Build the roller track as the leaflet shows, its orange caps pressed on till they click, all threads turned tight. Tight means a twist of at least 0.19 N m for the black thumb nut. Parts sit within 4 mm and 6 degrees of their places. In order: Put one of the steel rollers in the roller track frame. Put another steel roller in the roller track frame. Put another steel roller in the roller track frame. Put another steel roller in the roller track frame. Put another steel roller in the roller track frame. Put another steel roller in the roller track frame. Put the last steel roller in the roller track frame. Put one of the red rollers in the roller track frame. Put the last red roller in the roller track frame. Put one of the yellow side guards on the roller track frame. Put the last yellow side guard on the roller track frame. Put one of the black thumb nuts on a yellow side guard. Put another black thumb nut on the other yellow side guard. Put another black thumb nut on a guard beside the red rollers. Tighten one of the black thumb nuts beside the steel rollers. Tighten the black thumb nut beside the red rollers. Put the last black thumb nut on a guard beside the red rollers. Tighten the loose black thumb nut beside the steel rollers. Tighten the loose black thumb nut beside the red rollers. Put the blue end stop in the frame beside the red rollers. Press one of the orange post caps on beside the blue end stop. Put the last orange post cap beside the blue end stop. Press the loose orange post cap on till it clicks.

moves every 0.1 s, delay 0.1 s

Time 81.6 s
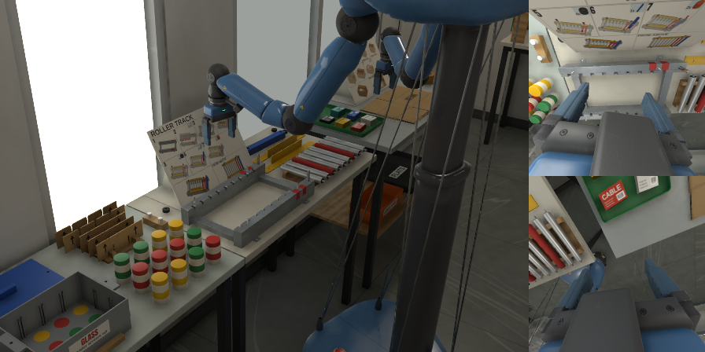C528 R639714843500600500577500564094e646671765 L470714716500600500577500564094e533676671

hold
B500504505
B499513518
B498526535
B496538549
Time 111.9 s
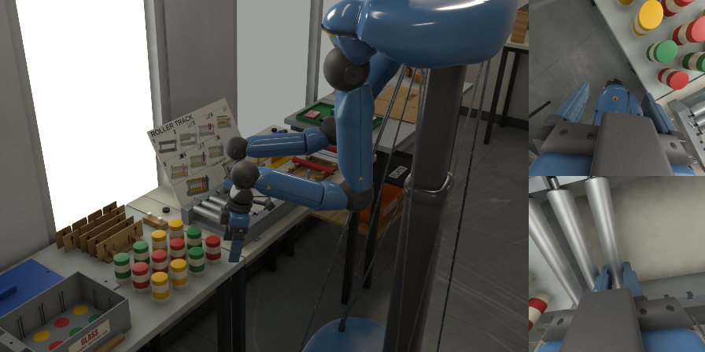C528 R487761675500600500560500580024e565691686 L483738586483599497484500599094e569702601

R500500500500499500510
R500500500500499500509
hold
hold
hold
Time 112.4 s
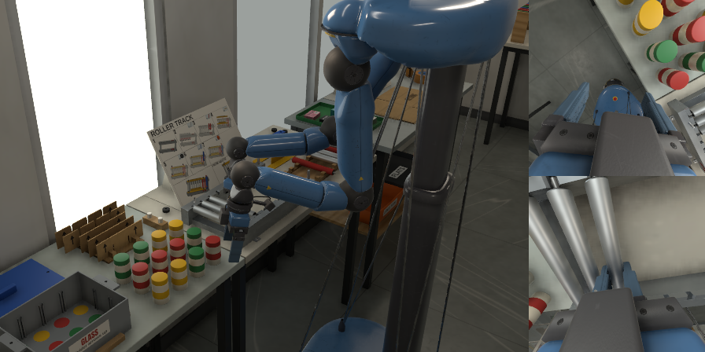C528 R487761676500600500560500580032e565691686 L483738586483599497484500599094e569702601

hold
hold
hold
R501486502
R504474505
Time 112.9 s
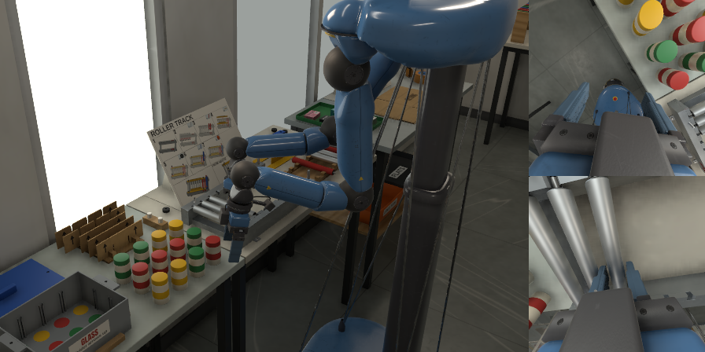C528 R487759676500600500559500580033e566692686 L483738586483599497484500599094e569702601

R514475517
R525482531
R532491542
R536497548
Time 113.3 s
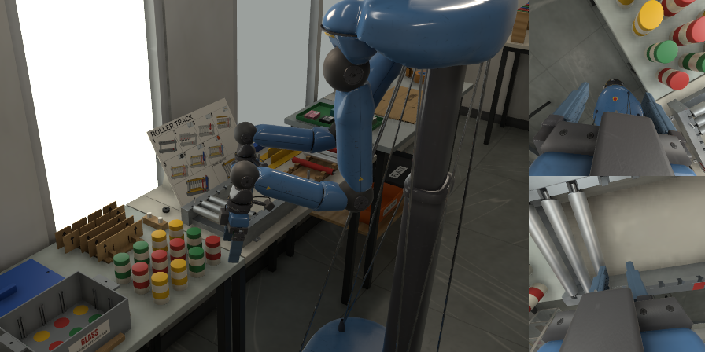C528 R497751687500600500559501580033e577697691 L483738586483599497484500599094e569702601

R538500550
R538501549
R539501549
R538501549
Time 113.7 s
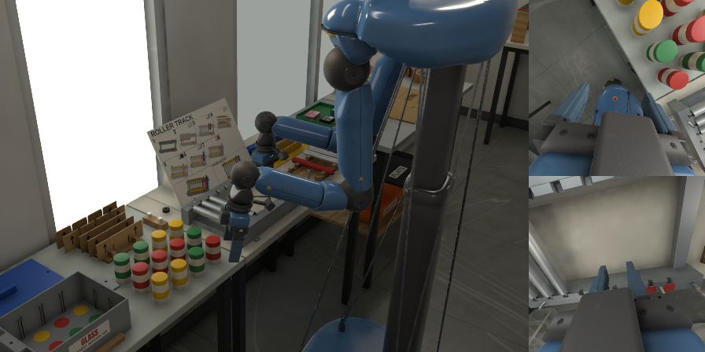C528 R514751708500600499560501580033e592701695 L483738586483599497484500599094e569702601

R538501549
R539501550
R539501550
R538501550
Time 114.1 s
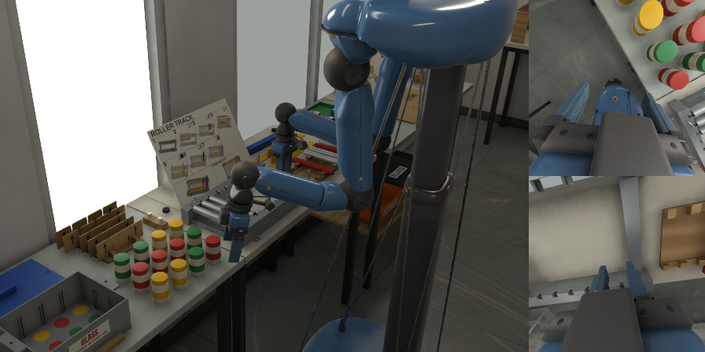C528 R532751729500600499560501580033e603703695 L483738586483599497484500599094e569702601

R538501550
R538501549
R538500550
R538500550
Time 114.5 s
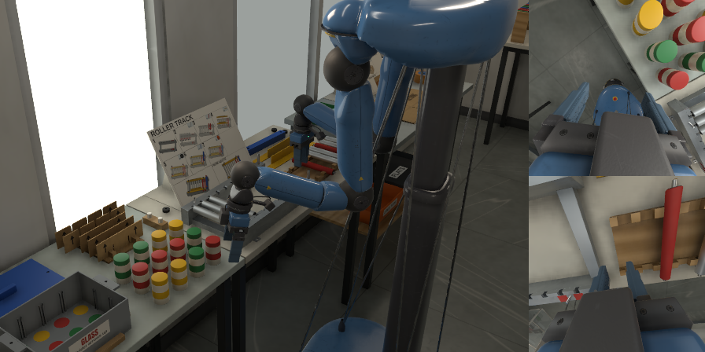C528 R549751750500600499560501580033e606703695 L483738586483599497484500599094e569702601

R538501550
R538501550
R538501549
R536500548
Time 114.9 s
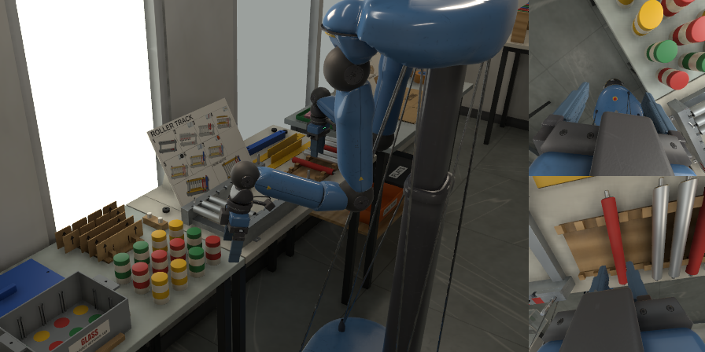C528 R566752771500600499560501580033e604702702 L483738586483599497484500599094e569702601

R530500539
R522500528
R512500515
hold
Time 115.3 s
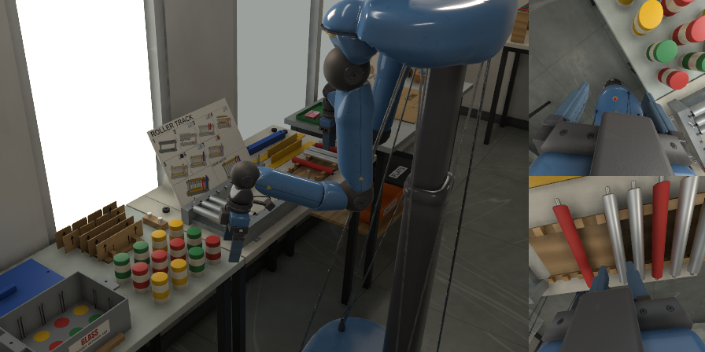C528 R576752783500600499560500580033e603701709 L483738586483599497484500599094e569702601

hold
hold
hold
R501510500
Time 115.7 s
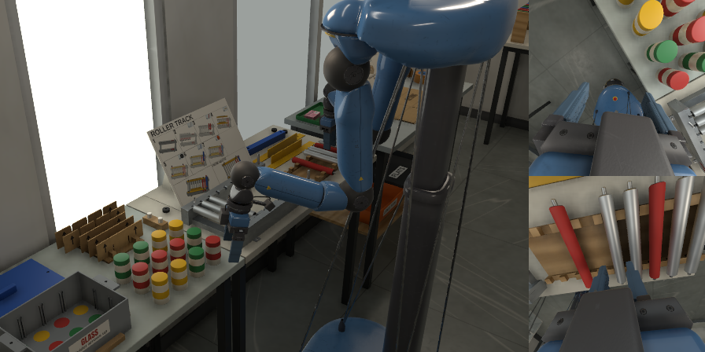C528 R576752783500600500560500580033e603701709 L483738586483599497484500599094e569702601

R502521499
R502528498500501500500
R502529499
R501524500
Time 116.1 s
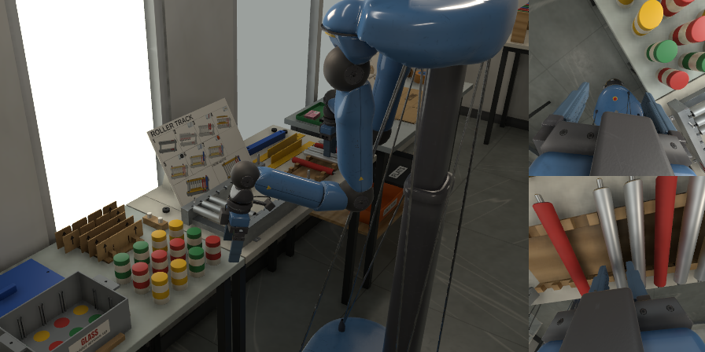C528 R577763783500600500560500580033e603701708 L483738586483599497484500599094e569702601

R500518500
R500509500
hold
hold
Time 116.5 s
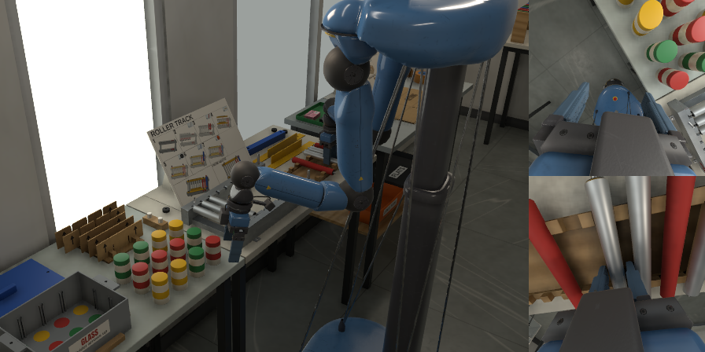C528 R577768783500600500560500580033e603701708 L483738586483599497484500599094e569702601

R500500500500500501467
R500500500
R500500500500500500500
hold
hold
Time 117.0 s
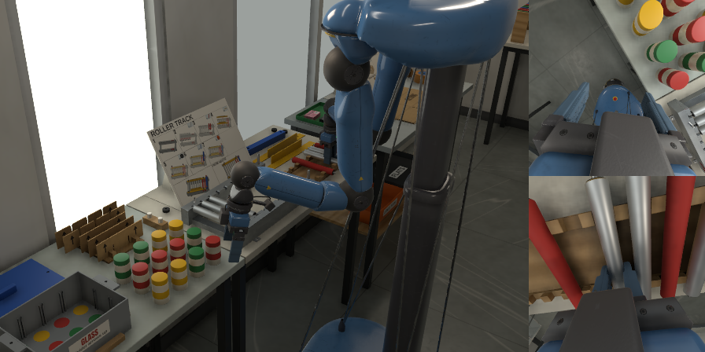C528 R577768783500600500560500580024e603701708 L483738586483599497484500599094e569702601

hold
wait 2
R498484497
R495468492
R485458481
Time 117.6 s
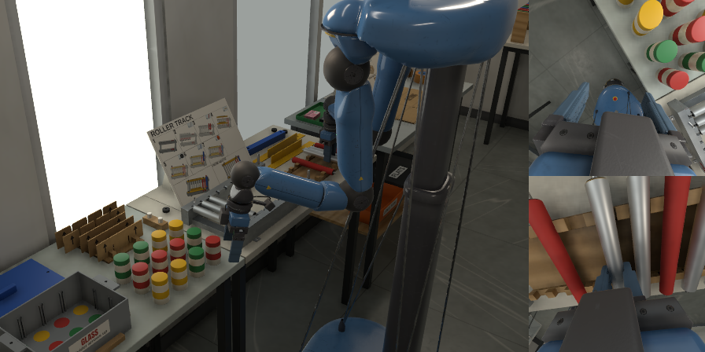C528 R576761781500600500560500580024e604702706 L483738586483599497484500599094e569702601

R475458468
R468466458
R463476453
R461484451
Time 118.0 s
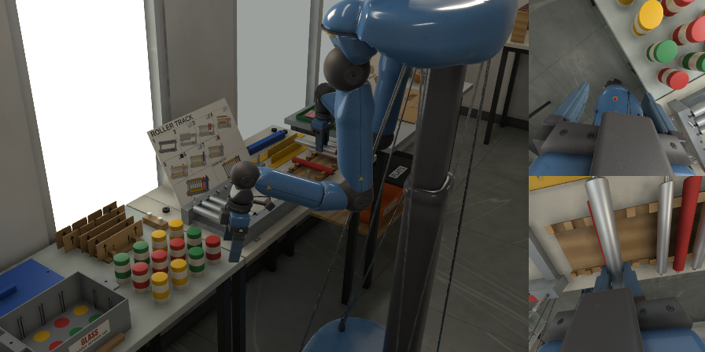C528 R562746765500600501560499580024e605703699 L483738586483599497484500599094e569702601

R460490450
R460494449
R460497448
R459498449
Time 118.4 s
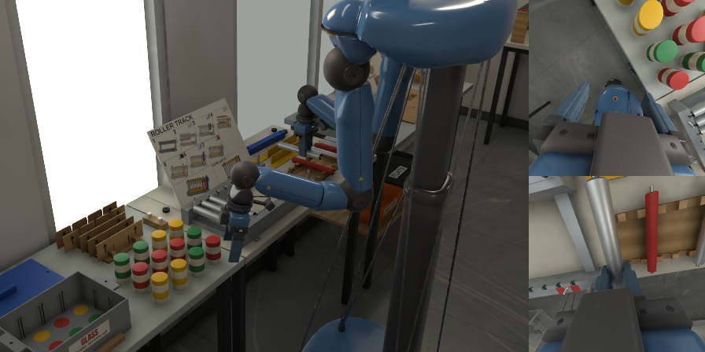C528 R544743743500600501560499580024e605703695 L483738586483599497484500599094e569702601

R458499449
R459500448
R459501448
R459501449
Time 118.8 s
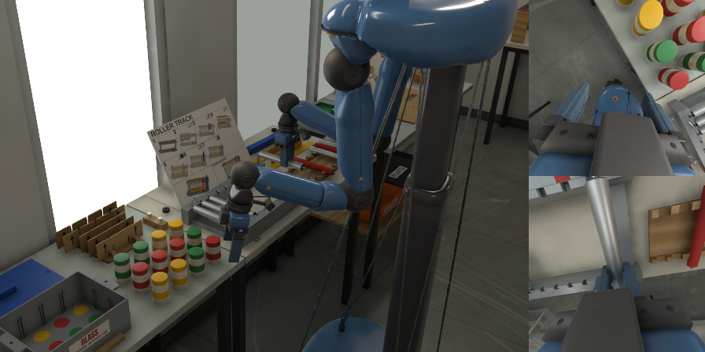C528 R525743722500600501560499580024e599702696 L483738586483599497484500599094e569702601

R459502449
R459504448
R459506448
R459510449
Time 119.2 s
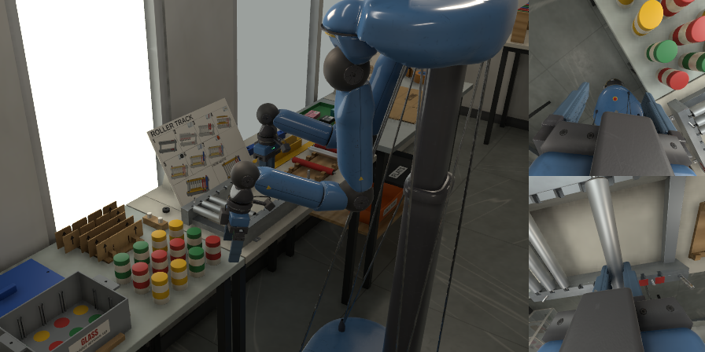C528 R507745700500600501560499580024e585700694 L483738586483599497484500599094e569702601

R462514453
R472518465
R483520478
R492513489
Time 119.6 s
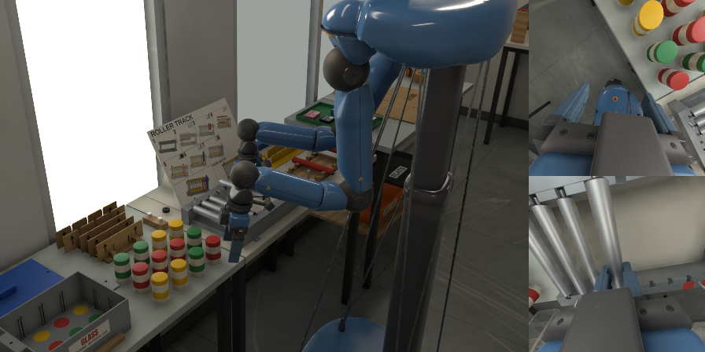C528 R494753685500600500560500580024e574696690 L483738586483599497484500599094e569702601

R497504497500499500500
hold
R500499500500500500500
R501501500
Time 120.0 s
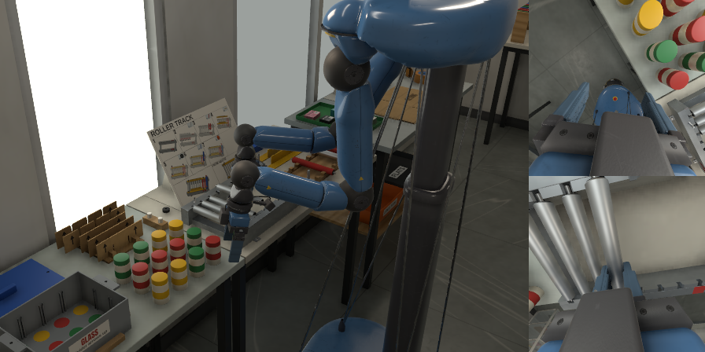C528 R493754684500600500560500580024e573695689 L483738586483599497484500599094e569702601

R501508500
R501515500
R501516500
R500513500
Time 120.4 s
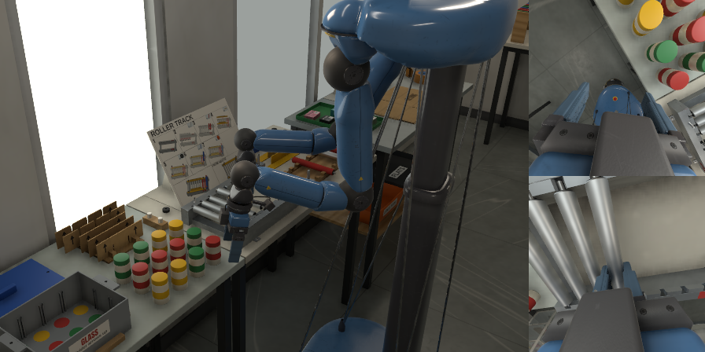C528 R493759684500600500560500580024e573695689 L483738586483599497484500599094e569702601

R500507500
hold
hold
hold
R500500500500500500510
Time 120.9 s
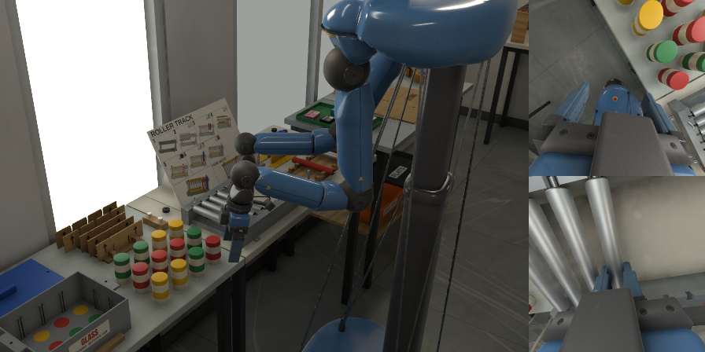C528 R493761684500600500560500580024e573695689 L483738586483599497484500599094e569702601

R500500500500500500509
hold
hold
hold
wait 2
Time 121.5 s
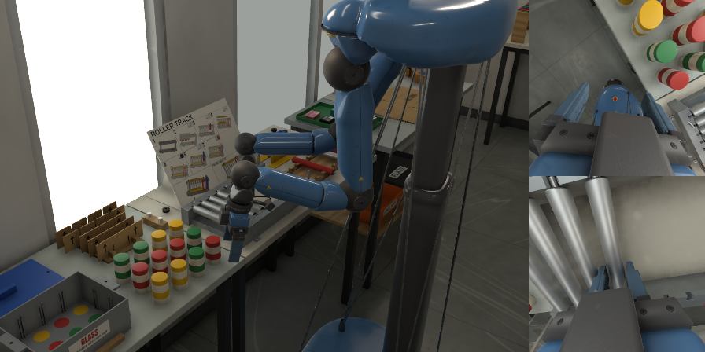C528 R493761684500600500560500580033e573695689 L483738586483599497484500599094e569702601

hold
R501486501
R504473505
R514474518
R525483532
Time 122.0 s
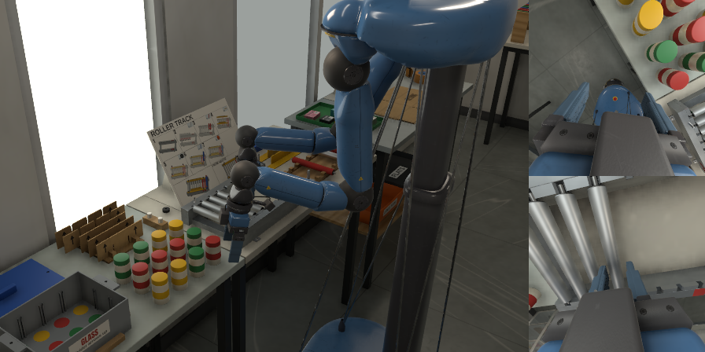C528 R496753687500600500560500580033e576697691 L483738586483599497484500599094e569702601

R533492542
R537498547
R539500549
R539501549
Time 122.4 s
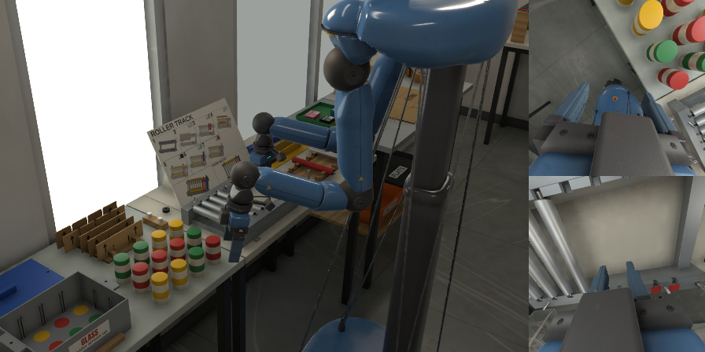C528 R512751707500600500560500580033e591701695 L483738586483599497484500599094e569702601

R538501549
R537501549
R538501549
R538501549
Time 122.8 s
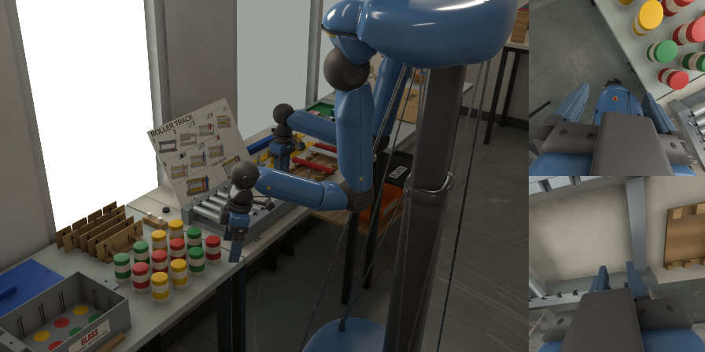C528 R530751727499600500560501580033e602703695 L483738586483599497484500599094e569702601

R538500549
R538501549
R538501550
R538501550
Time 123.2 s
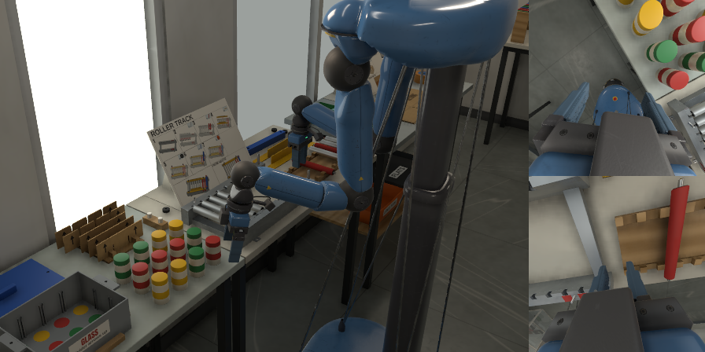C528 R547751748499600500560501580033e606703695 L483738586483599497484500599094e569702601

R538500550
R538500550
R538501550
R538501550
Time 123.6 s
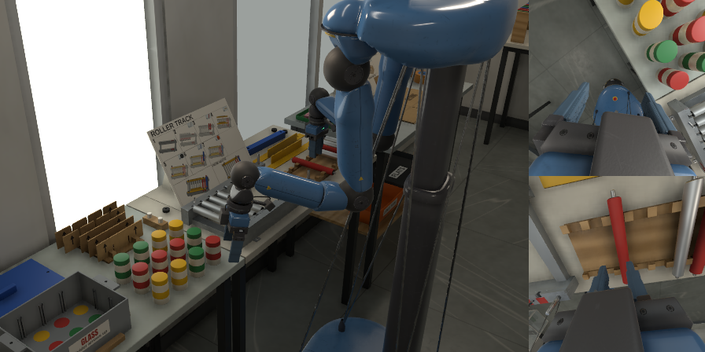C528 R564752769499600500560501580033e604702701 L483738586483599497484500599094e569702601

R538500549
R536500547
R530500539
R522500529
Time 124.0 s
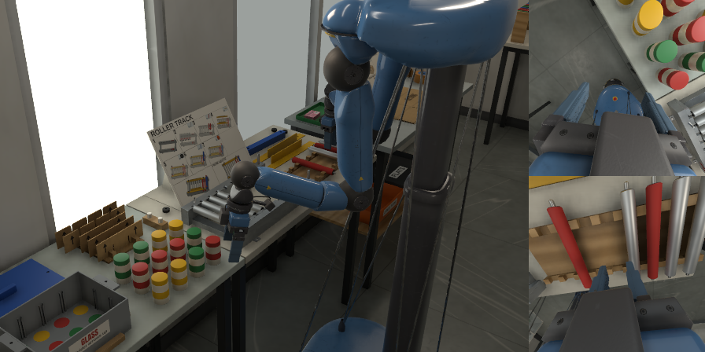C528 R580752788500600500560500580033e603700712 L483738586483599497484500599094e569702601

R511500516
hold
R500500500500500500500
hold
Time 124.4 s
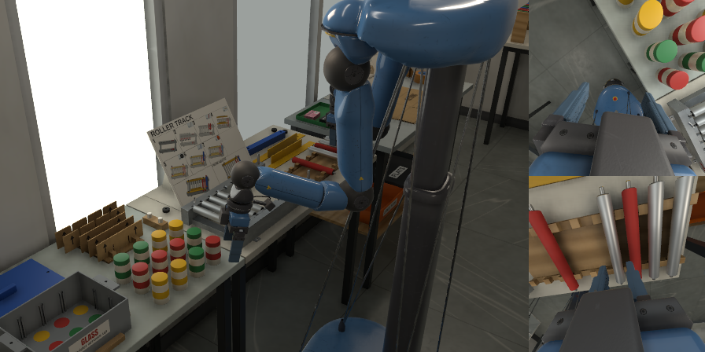C528 R583752792500600500560500580033e603700715 L483738586483599497484500599094e569702601

R500501500
R501510499
R501520498
R501527498
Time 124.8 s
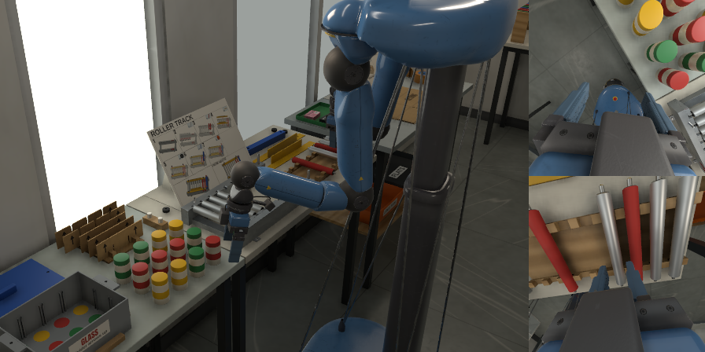C528 R584756791500600500560500580033e603700714 L483738586483599497484500599094e569702601

R501529498
R500524499
R500518500
R500509500
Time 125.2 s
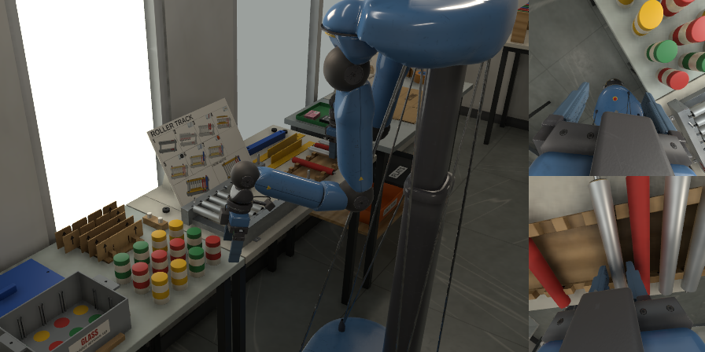C528 R584767791500600500560500580033e603700714 L483738586483599497484500599094e569702601

hold
R500500500
R500500500500500500467
hold
hold
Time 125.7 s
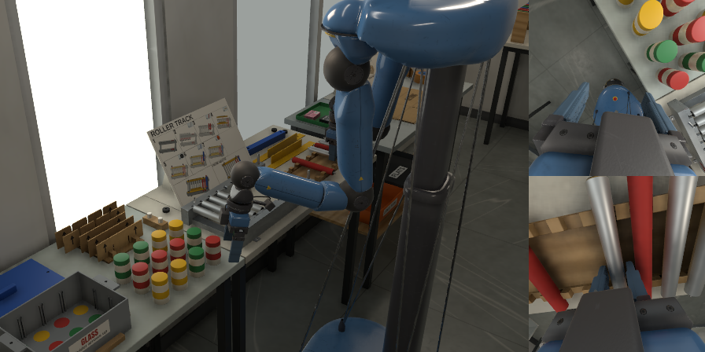C528 R584768791500600500560500580033e603700714 L483738586483599497484500599094e569702601

hold
hold
hold
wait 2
R497484496
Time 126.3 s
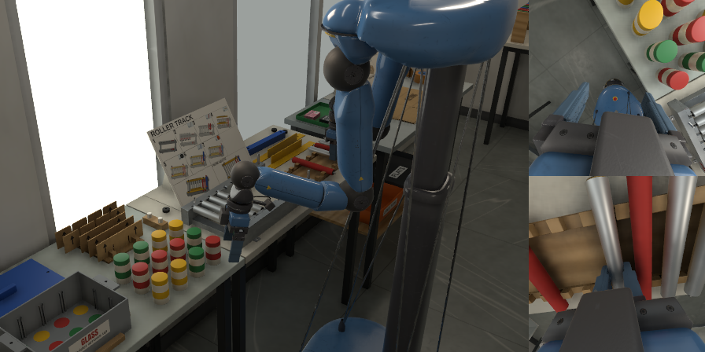C528 R584768791500600500560500580024e603700714 L483738586483599497484500599094e569702601

R493468491
R483461478
R473461465
R466467457
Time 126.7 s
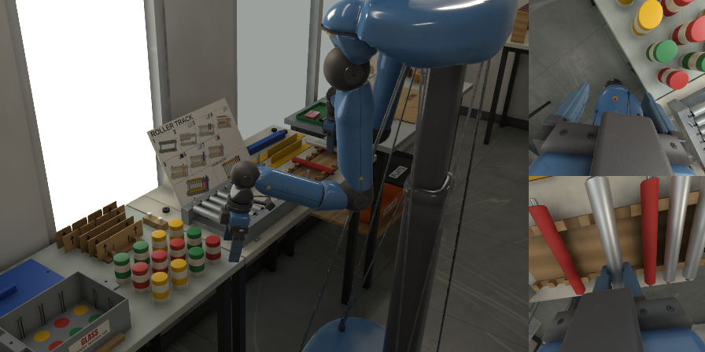C528 R576753782500600500560500580024e603701707 L483738586483599497484500599094e569702601

R463476453
R461484450
R460488449
R460492449
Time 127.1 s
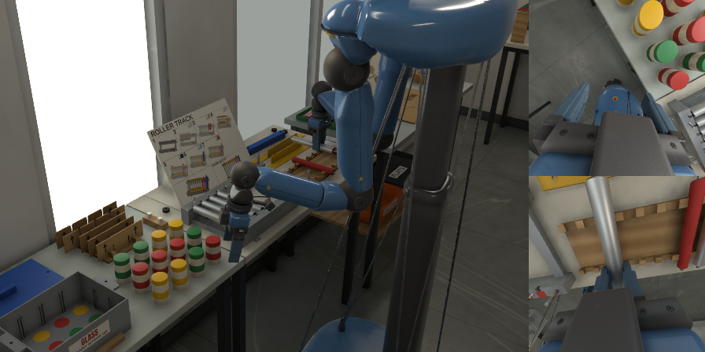C528 R558744761500600501560499580024e604703698 L483738586483599497484500599094e569702601

R460494449
R459495449
R459496449
R459497449
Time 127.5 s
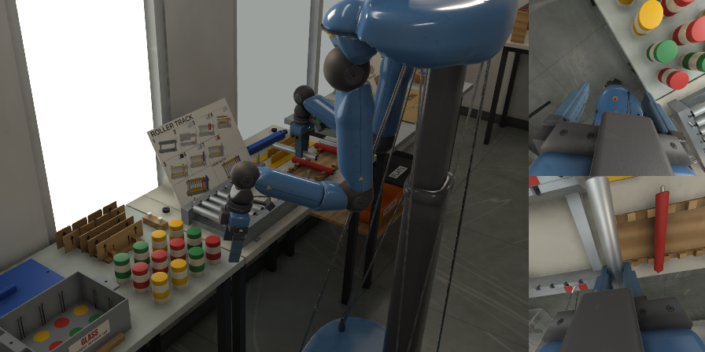C528 R540742740500600501560499580024e604703696 L483738586483599497484500599094e569702601

R459497448
R459498448
R459499448
R459502449
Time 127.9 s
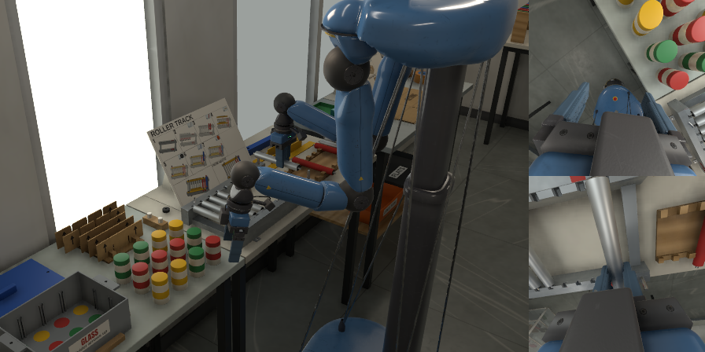C528 R521742718500600500560500580024e596702696 L483738586483599497484500599094e569702601

R459505449
R459512450
R463518454
R474523467
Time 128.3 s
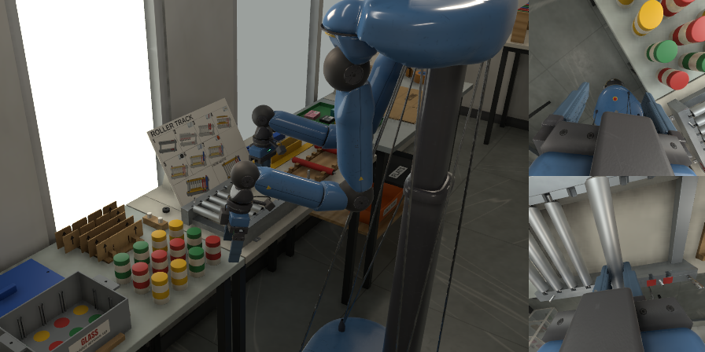C528 R504747697500600500560500580024e583699693 L483738586483599497484500599094e569702601

R485524482
R493516493
R498505498
hold
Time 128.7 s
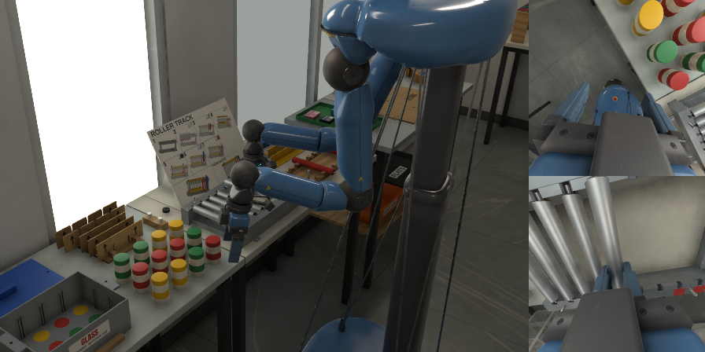C528 R499754692500600500560500580024e579698692 L483738586483599497484500599094e569702601

hold
R501508500
R501517500
R501518500501501500500
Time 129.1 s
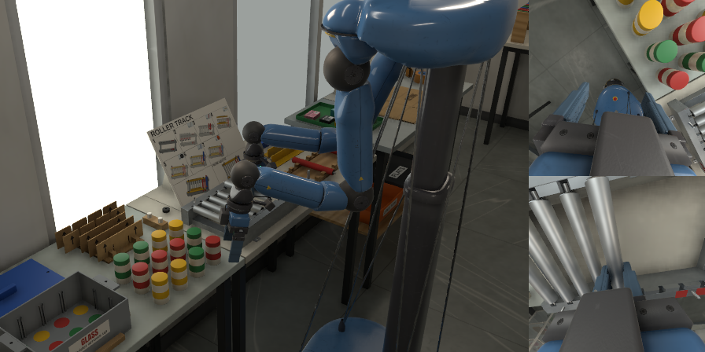C528 R500758692500600500560500580024e580698692 L483738586483599497484500599094e569702601

R500513500
R500506500500500500500
R500501500
hold
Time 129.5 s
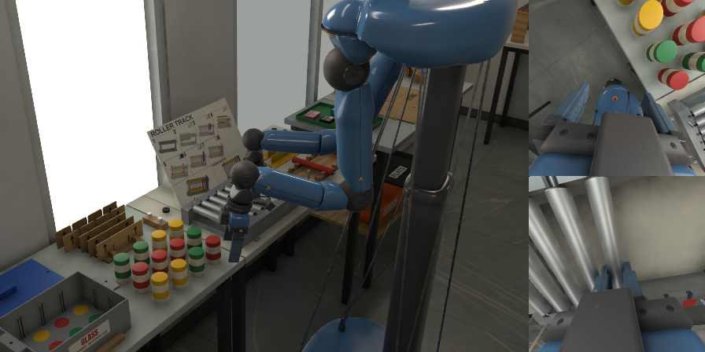C528 R500761692500600500560500580024e579698692 L483738586483599497484500599094e569702601

hold
R500500500500500500510
R500500500500500500509
hold
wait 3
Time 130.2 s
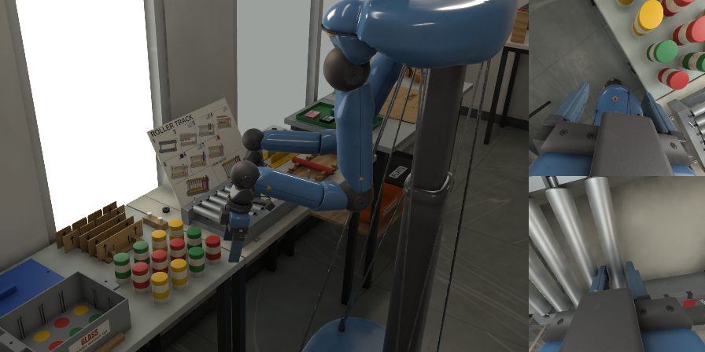C528 R500761692500600500560500580033e579698692 L483738586483599497484500599094e569702601

hold
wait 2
R501486501
R504474504
R514474517
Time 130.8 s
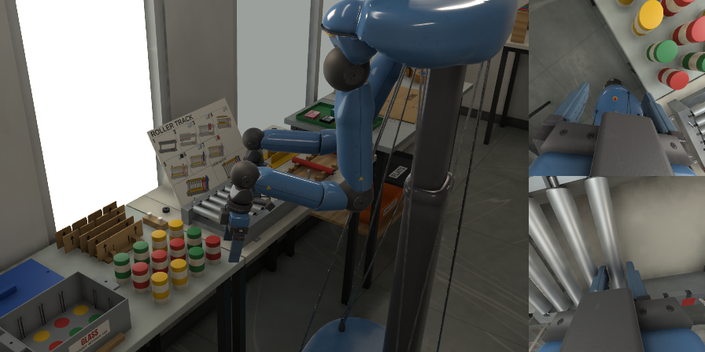C528 R500757693500600500560500580033e580698692 L483738586483599497484500599094e569702601

R524482531
R532491541
R536497547
R537500549
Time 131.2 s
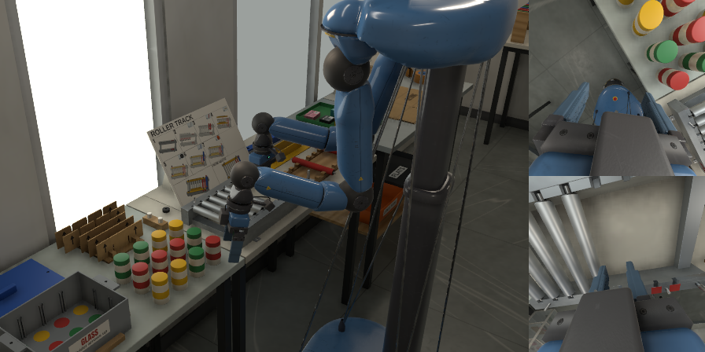C528 R512751707500600500560500580033e592701695 L483738586483599497484500599094e569702601

R537501548
R537501548
R537501548
R537501549
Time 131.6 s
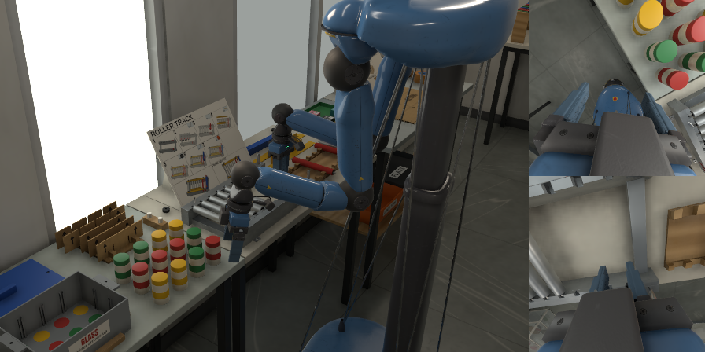C528 R528751727500600500560501580033e602703695 L483738586483599497484500599094e569702601

R538500549
R538500549
R537501549
R537501549
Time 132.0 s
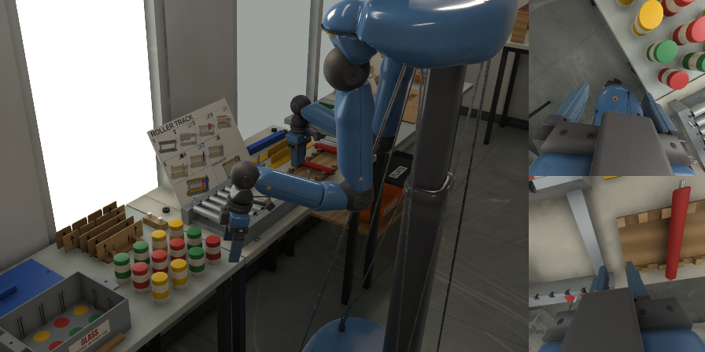C528 R546751748500600499560501580033e605703696 L483738586483599497484500599094e569702601

R537500549
R537500549
R537501549
R538500550
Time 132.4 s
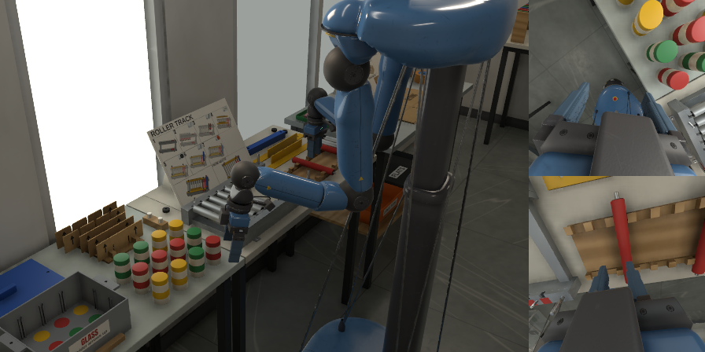C528 R563751768500600500560501580033e603702702 L483738586483599497484500599094e569702601

R538500550
R537500550
R537500549
R537500549
